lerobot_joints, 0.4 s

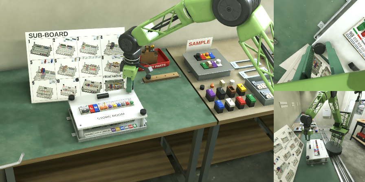R joints 0 40 92 0 48 160, 915 7 78, 0 0 -100, -35 94 0, 31. Torso joints 566. Base. Camera 176 1213 1165, 40 -68 -61, -84 -54 5
{"j1.pos": -0.4, "j2.pos": 40.3, "j3.pos": 91.7, "j4.pos": 0.3, "j5.pos": 47.9, "j6.pos": 159.8, "grip.pos": 30, "t1.pos": 566.2, "forward.pos": 0.0, "left.pos": 0.0, "turn_left.pos": 0.0}

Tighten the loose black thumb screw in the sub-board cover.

{"j1.pos": -0.4, "j2.pos": 40.3, "j3.pos": 91.6, "j4.pos": 0.3, "j5.pos": 48.1, "j6.pos": 122.7, "grip.pos": 30, "t1.pos": 566.2, "forward.pos": 0.0, "left.pos": 0.0, "turn_left.pos": 0.0}
